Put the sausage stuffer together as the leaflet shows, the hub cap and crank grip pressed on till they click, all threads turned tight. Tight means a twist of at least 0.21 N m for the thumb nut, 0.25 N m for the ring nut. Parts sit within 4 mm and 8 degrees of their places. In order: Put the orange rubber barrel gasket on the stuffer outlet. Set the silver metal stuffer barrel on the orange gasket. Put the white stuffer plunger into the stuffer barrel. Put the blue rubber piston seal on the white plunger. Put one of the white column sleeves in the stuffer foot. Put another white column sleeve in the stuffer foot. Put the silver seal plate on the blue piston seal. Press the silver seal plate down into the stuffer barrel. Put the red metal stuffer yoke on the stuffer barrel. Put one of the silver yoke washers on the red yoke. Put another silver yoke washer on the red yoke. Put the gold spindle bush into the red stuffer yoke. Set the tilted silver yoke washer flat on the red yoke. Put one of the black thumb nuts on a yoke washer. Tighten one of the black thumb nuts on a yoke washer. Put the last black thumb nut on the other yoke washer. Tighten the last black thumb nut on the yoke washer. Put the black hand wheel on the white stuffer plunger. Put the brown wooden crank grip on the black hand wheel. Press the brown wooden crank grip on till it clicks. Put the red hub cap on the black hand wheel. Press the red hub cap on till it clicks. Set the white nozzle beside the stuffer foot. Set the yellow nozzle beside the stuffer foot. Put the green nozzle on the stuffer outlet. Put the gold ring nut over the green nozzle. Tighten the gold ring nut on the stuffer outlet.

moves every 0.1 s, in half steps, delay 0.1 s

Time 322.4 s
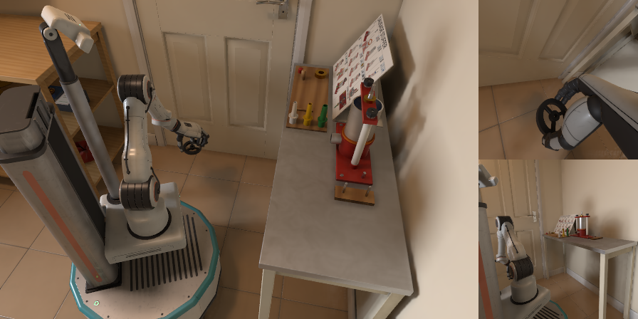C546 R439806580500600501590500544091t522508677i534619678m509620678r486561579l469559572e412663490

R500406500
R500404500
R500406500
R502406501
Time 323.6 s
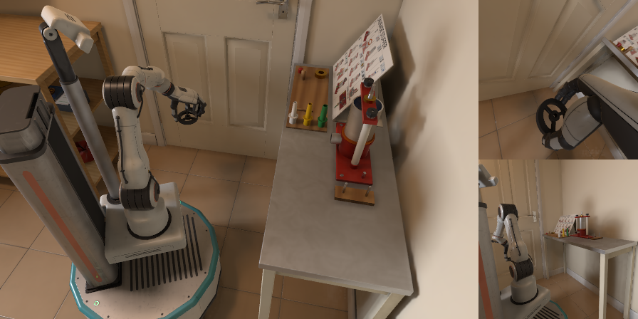C546 R439760580500600500590500544091t523508677i534619678m509620678r486561579l469559572e413650467

hold
R501496498
R501490498e499490502
R500480500e500482503
R500474500t501532497i499484499e500476503
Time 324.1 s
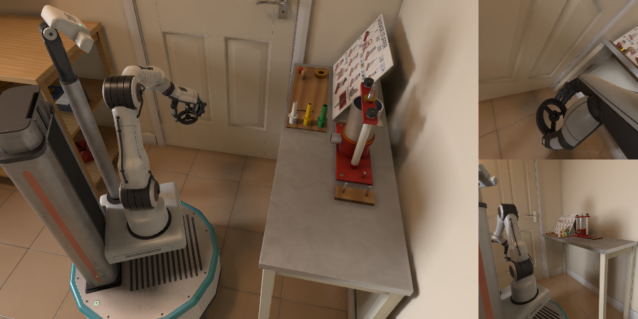C546 R439759580500600500590500544091t523508677i534619678m509620678r486561579l469559572e413649467

R500470497e499470502
R500462497e499464502
R500456500e500460500
R500450500e500458500
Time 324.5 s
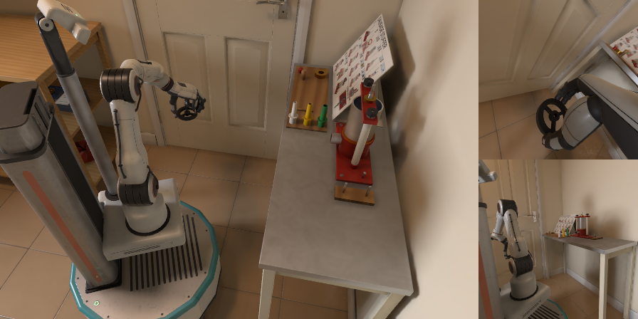C546 R439751580500600500590500544091t522508677i534619678m509620678r486561579l469559572e413641467

R501446498e500458497
R501452498e500460500
R501456498e500460500
R500458500e499460502
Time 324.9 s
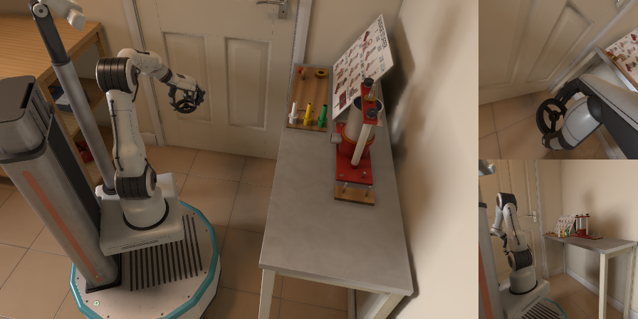C546 R439741580500600500590500544091t522508677i534619678m509620678r486561579l469559572e413632466

R500456500e499460502
R500462497e500462503
R500460497e499460502
R501456498e499458502
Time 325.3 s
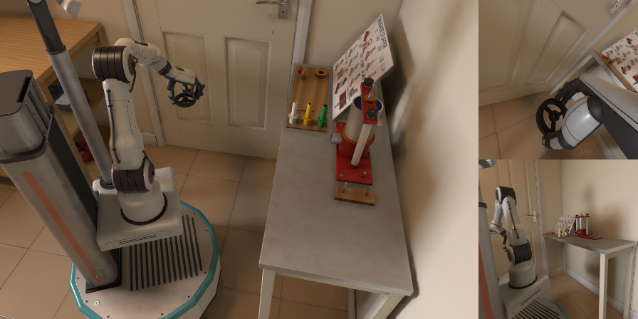C546 R439732580500600500590500544091t522508677i534619678m509620678r486561579l469559572e413623466

R500456500e500458503
R501456498e499460502
R500458497e499460502
R500456497e500460500
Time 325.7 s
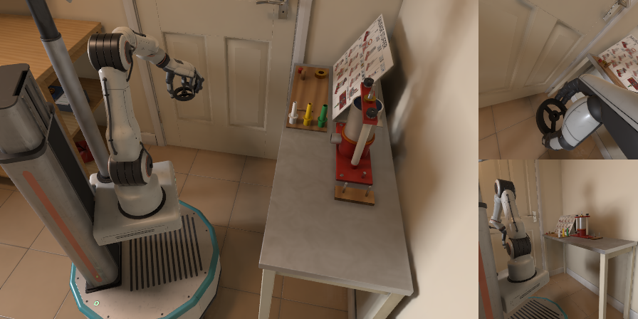C546 R439724580500600500590500544091t522508677i534619678m509620678r486561579l469559572e413616466

R500456500e499460502
R500458500e500460503
R501458498e500458503
R500456497e499458502
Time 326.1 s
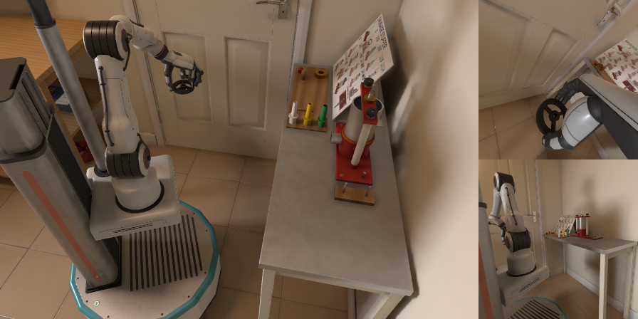C546 R439714580500600500590500544091t522508677i534619678m509620678r486561579l469559572e413605466

R501456498e499458502
R501458498e500460503
R501456498e499460502
R498456499e499460502
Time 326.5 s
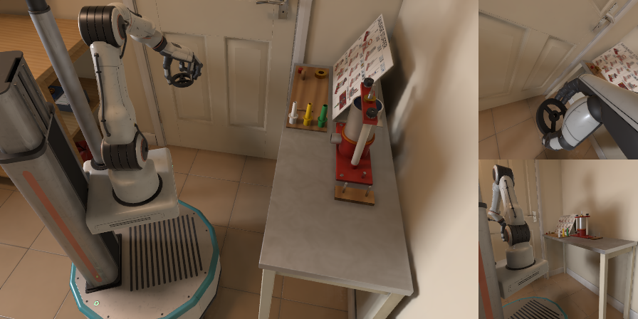C546 R439705580500600500590500544091t522508677i534619678m509620678r486561579l469559572e413595466

R498458499e499460502
R501458498e499460502
R501458498e499460502
R501456498e499460502
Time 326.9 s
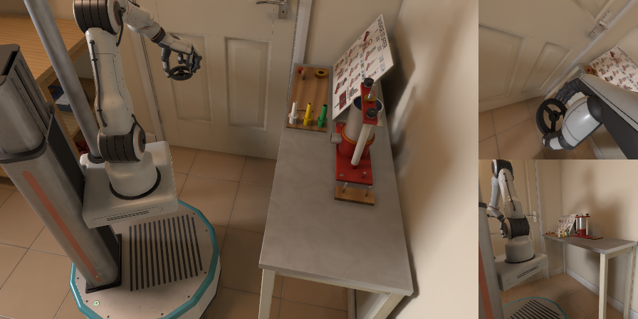C546 R439696580500600500590500544091t522508677i534619678m509620678r486561579l469559572e413586466

R500458497e499460502
R500456497e499460502
R500458497e499460502
R500456500t500532498e500460503
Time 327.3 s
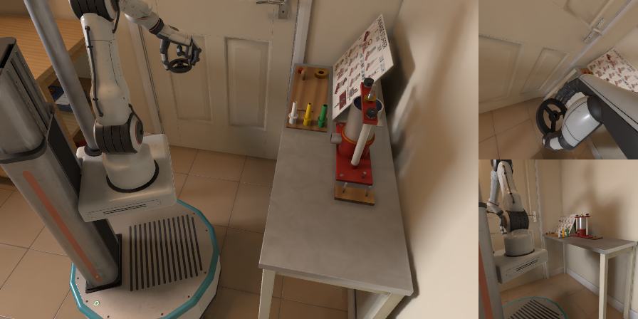C546 R439686580500600500590500544091t522508677i534619678m509620678r486561579l469559572e413577466

R501460498e500460503
R501458498e499460502
R501458498e499460502
R500456497e499460502
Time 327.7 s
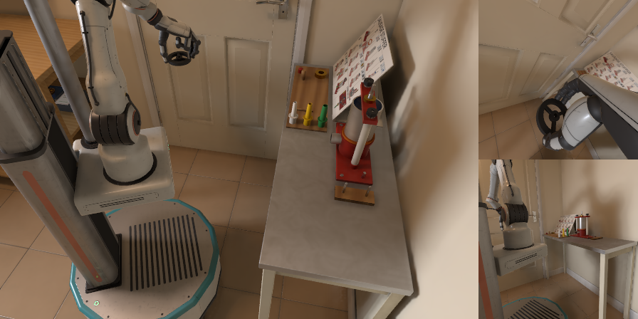C546 R439678580500600500590500544091t521508677i534619678m509620678r486561579l469559572e413568466

R500458497e499460502
R501458498e500460503
R500464500e499460504
R500470497e499462507
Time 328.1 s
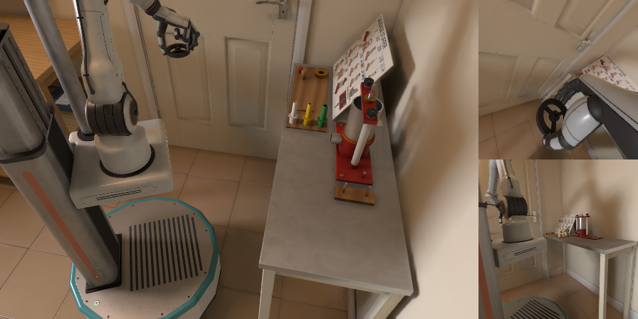C546 R439669580500600500590500544091t521508677i534619678m509620678r486561579l469559572e413560467

R500476497e499472504
R501482498e500484503
hold
hold
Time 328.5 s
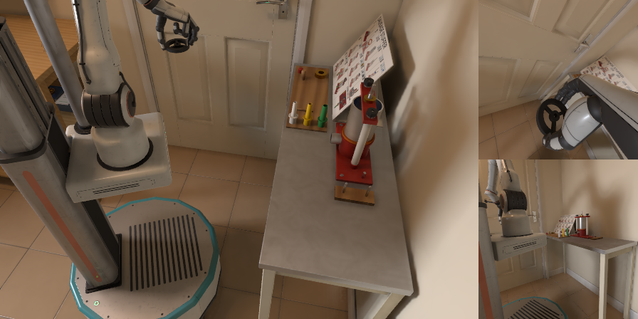C546 R439665580500600500590500544091t521508677i534619678m509620678r486561579l469559572e413555467

R500496497
Rt502532497
hold
hold
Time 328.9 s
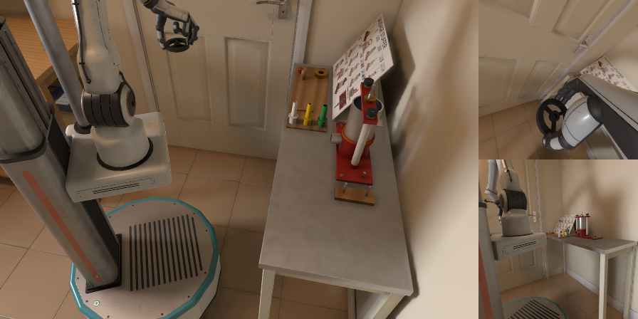C546 R439665580500600500590500544091t521508677i534619678m509620678r486561579l469559572e413555467

B500501498
B500504490
B500508479
B501512468
B501516458
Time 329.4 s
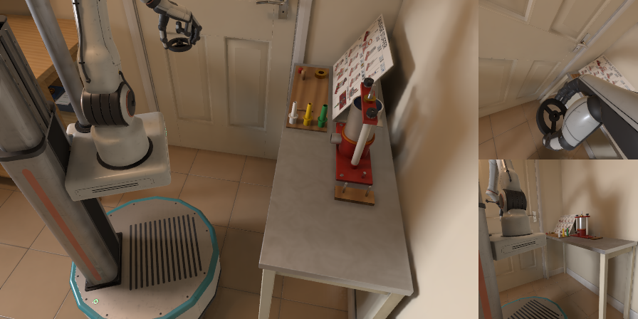C546 R444665580500600500592500540091t521508677i534619678m509620678r486561579l469559572e414555469

B501520449
B501523440
Rt503532498i498484499 B502525434
B503527428
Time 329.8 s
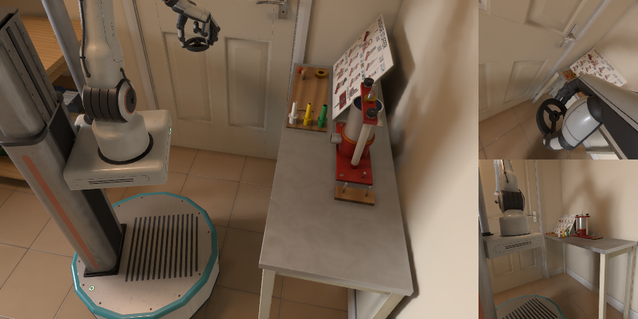C546 R466665580500600500597500525091t521508677i534619678m509620678r486561579l469559572e418555475

B503528425
B503529422
B502530422
B502529422
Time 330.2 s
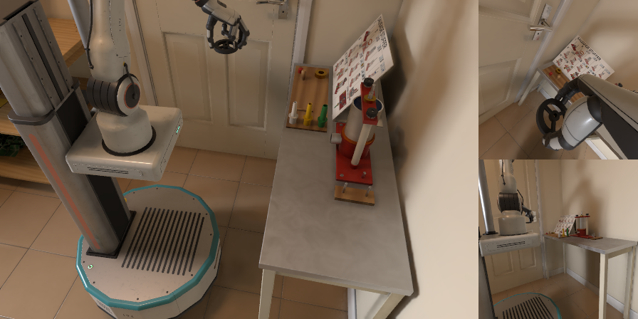C546 R497665573500600500600500502091t523508677i533620678m509620678r486561579l469559572e426555482

B503528425
B503527428
B502525434
B501522441
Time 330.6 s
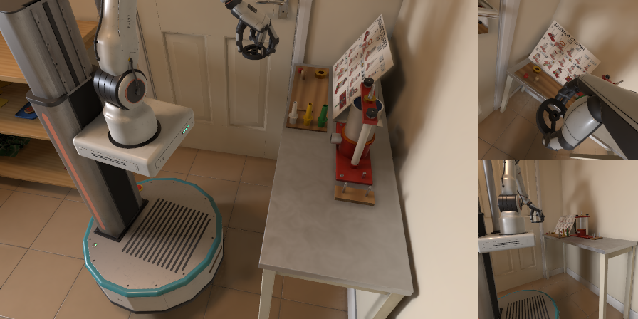C546 R524665559500600500598500480091t523508677i533620678m509620678r486561579l469559572e435555487

B501519449
B501515459
B501512469
B500508480
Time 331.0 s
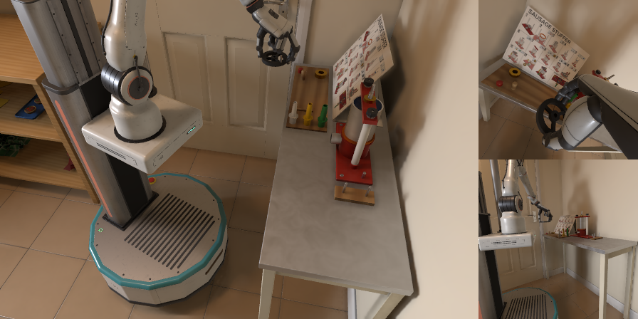C546 R539665548500600501594500466091t523508677i533620678m509620678r486561579l469559572e440555488

B500504490
hold
hold
hold
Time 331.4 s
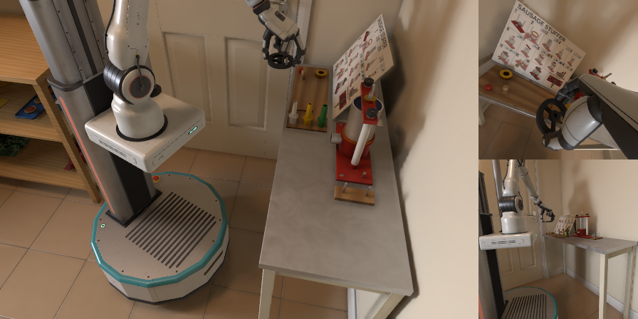C546 R542665545500600501593500463091t523508677i533620678m509620678r486561579l469559572e441555489

Rt501532497i499484499
hold
hold
R513480477
R529462454
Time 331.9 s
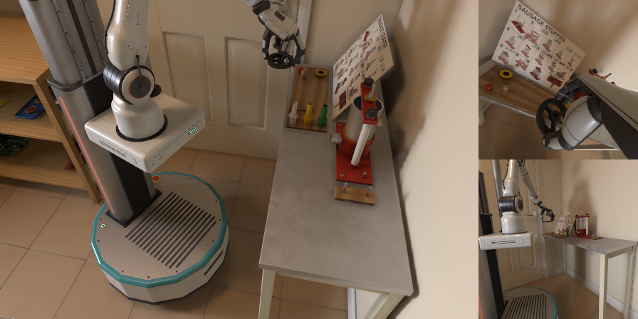C546 R542664545500600500593500463091t522508677i534620678m509620678r486561579l469559572e441555488

R542446434500506500500
R547442425498512499500
R549438422497518498500
R548438420497524498500
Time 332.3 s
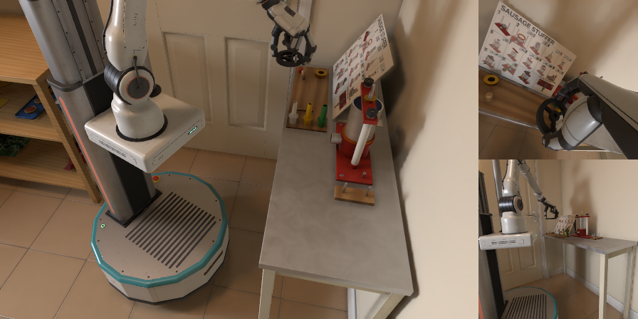C546 R552653531500600500591500458091t522508677i534620678m509620678r486561579l469559572e440554483

R548438420497528498500
R546440422497530498500
R549442419496530499500
R552450418497530500500
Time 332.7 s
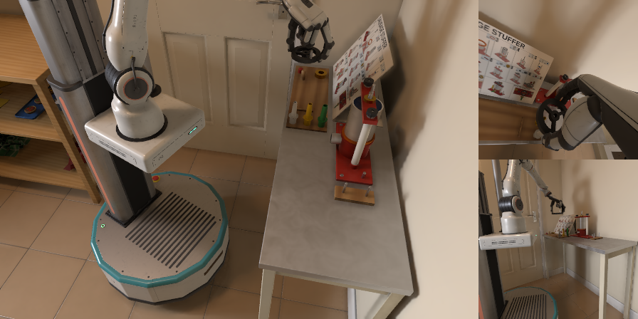C546 R563640514501600499580498440091t522508677i534620678m509620678r486561579l469559572e444555482

R557460418497526500500
R563468417498524499500
R567478415500522500500t500532497
R567486418500520500500
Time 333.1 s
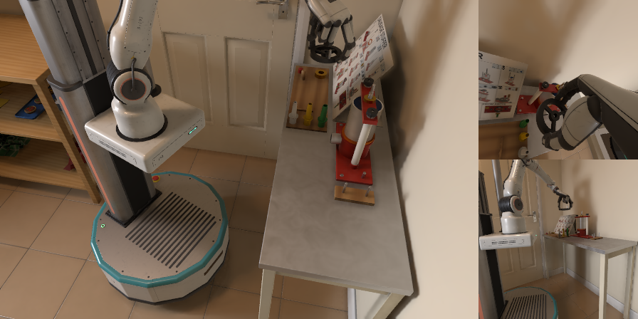C546 R576632496500600498567499426091t522508677i534620678m509620678r486561579l469559572e455559481

R569492419500518500500
R572496419498516499500
R570504420500514497500
R569512422500512497500
